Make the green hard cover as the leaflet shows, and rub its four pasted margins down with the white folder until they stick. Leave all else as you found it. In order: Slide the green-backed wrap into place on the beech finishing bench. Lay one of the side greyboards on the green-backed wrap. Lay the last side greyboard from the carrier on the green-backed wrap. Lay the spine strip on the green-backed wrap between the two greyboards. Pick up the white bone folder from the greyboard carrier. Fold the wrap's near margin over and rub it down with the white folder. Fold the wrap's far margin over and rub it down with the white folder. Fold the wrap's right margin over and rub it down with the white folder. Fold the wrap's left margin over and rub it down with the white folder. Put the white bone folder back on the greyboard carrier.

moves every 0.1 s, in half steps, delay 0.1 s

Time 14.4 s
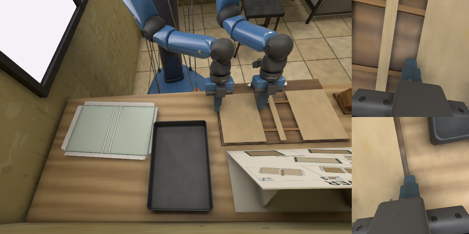C561 R529650339500594466400500499000e471607411 L571650339501594466400501499000e548614433

R508498501
hold
hold
R504476500499500497500 L489476500
R496454500 L481454499
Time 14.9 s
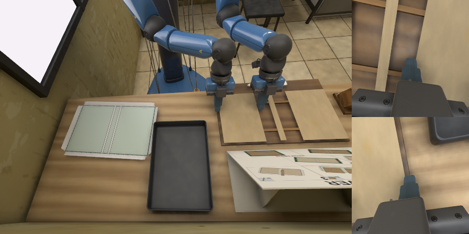C561 R529650339499594466400499500000e471607411 L571650339502594466400501499000e548614433

R470444499 L454448496501502503500
R439450496499502497500 L424454495501504503500
R417468496 L402470492
R407484494 L391486492498504504500
R403494494501502498500 L388494493
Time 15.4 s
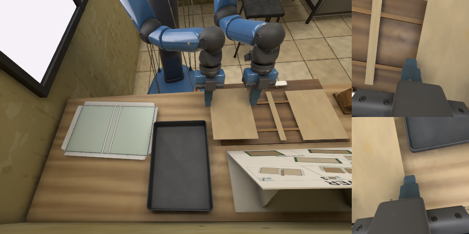C561 R514639338499594465400499501000e461612413 L555639337501594466400502500000e542614431

R403496494 L388498493501504503500
R405498495501502498500 L389498491
R403498494499502497500 L388500493500504504500
R403498494499502497500 L388500493
R403498494 L388498493498504504500
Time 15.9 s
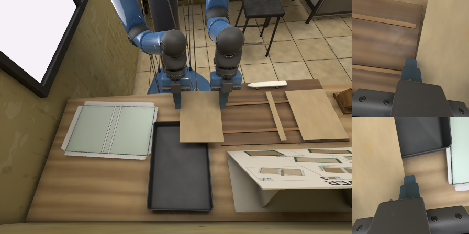C561 R486638337498594466400499503000e447618419 L527639335501594466400501502000e532613429

R403498494499502497500 L386496492
R403498494 L388498493500504504500
R403498494501502498500 L388498493
R403498494 L388498493501504503500
R402498496499502497500 L386498492
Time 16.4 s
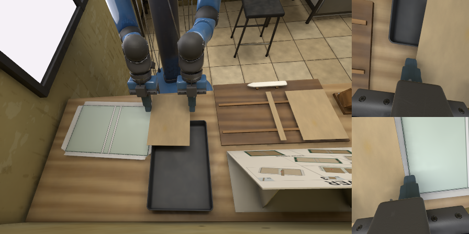C561 R460638335498594466400500505000e439620422 L502638333500594466400501504000e523610425

R402500496 L388500493498504504500
R403504494500502500500 L388502493498504504500
R407510494500502500500 L393510492
R426528495 L412526494
R447544498499502497500 L436540497500504504500
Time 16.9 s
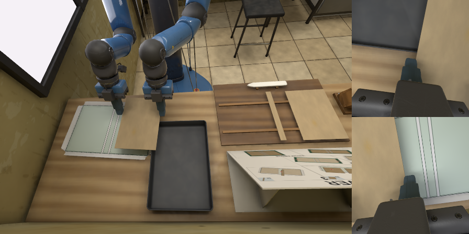C561 R432640334497594466400499507000e432621424 L474640330500594466400502506000e509602420

R472544499 L466542499
R491536501 L487536501
R499520502 L495522502
L497506501
R502500501500500500500
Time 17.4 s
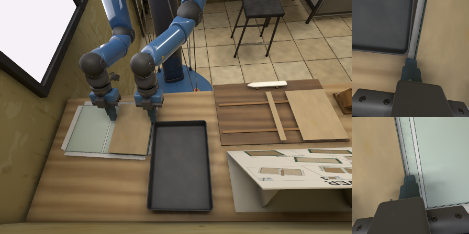C561 R424650333497594466400500508000e430622428 L466650330498594466400501508000e506600419

hold
R502500501
R502504501 L497500503
R501510503
R501510503 L497502503
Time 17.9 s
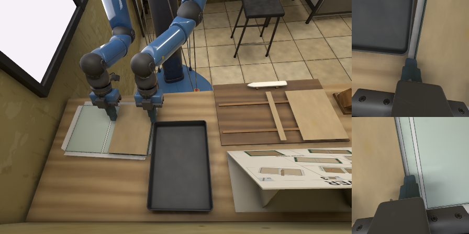C561 R424650333497594466400500508000e430622428 L466650330498594466400500508000e506600419

R501508503 L497504503
R502508501 L497508501
R502508501 L497508501
hold
hold
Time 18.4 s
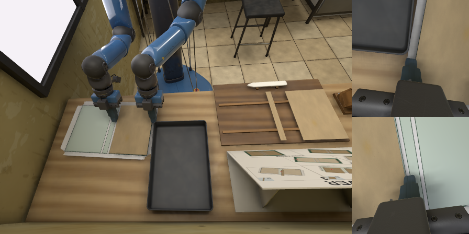C561 R424653334497594466400500508000e430622430 L466652330498594466400500508000e506601419

hold
R500498500 L500498500
R498498499 L502498501
R496498500 L504500500
L504500500
R497500501
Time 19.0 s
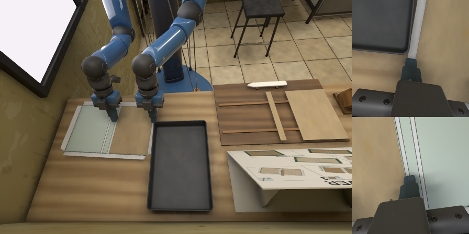C561 R424653333497594466400500508000e430622429 L466652330497594466400500508000e507601420

hold
hold
hold
R505484498 L502486501
R511470494503500499500 L504474500
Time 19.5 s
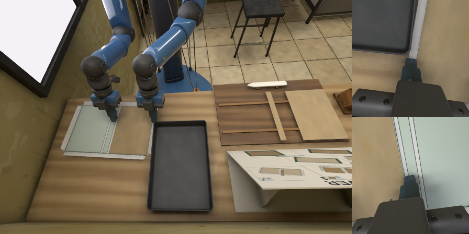C561 R423653334497594466400500508000e430622430 L466651330497594466400500508000e507601420

R529474482507500499500 L515468500
R550490469513500499500 L528468501
R564500460515500500500 L543472501
R567506458515500500500 L555476499
R561508462515498500500 L552480500
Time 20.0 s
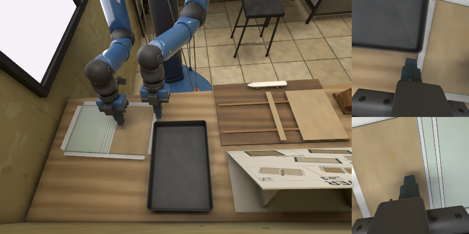C561 R437649325498597477400500508000e433618414 L475642330497594466400500508000e511604421

R552506469512498498500 L543484501
R528502484505500498500 L523492501
R508500497
R500500500
hold
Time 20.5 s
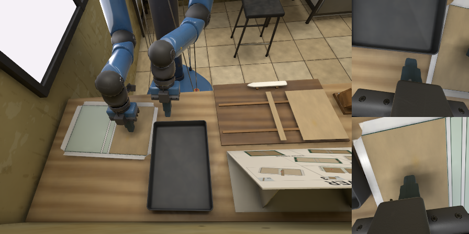C561 R444650321499598482400500508000e436615407 L481640330497594466400500508000e514605421

hold
R500504500
R498510499
R498512499
R499510502
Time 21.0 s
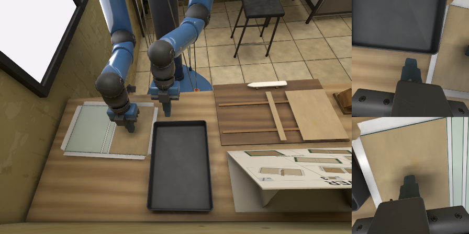C561 R444652320499598482400500508000e436615407 L481640330497594466400500508000e514605421

R500506500
R500504500
R500502500
hold
R497504501
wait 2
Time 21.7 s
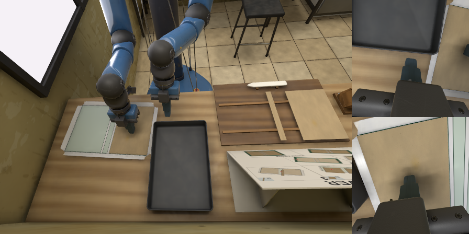C561 R444653320499598482400500507000e436615408 L481640330497594466400500508000e514605421

R496502500502500501500 L500500500
hold
hold
R496502498
R496498498
R497494501
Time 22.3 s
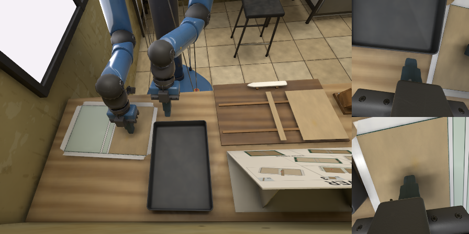C561 R443653320499598483400500508000e436615407 L481640330497594466400500508000e514605421

R500488500
R500486500
R500486500
hold
R500496500
